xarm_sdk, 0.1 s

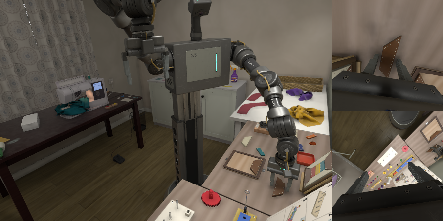R 483 -413 548, 0 0 -100, 0 100 0, 110. L 620 80 18, 0 0 -100, -84 -55 0, 49. Base. Camera 1072 -565 680, -87 30 -38, 35 93 -8
right.set_servo_cartesian([482.6, -413.3, 548.0, 180.0, 0.0, -180.0])
right.set_gripper_position(850)
left.set_servo_cartesian([620.0, 80.2, 17.8, 179.8, -0.1, -56.8])
left.set_gripper_position(380)
base.move(0.0, 0.0, 0.0)

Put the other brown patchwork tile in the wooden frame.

right.set_servo_cartesian([482.5, -412.9, 548.2, 180.0, 0.0, -180.0])
left.set_servo_cartesian([620.3, 81.1, 15.7, 179.9, -0.1, -56.8])
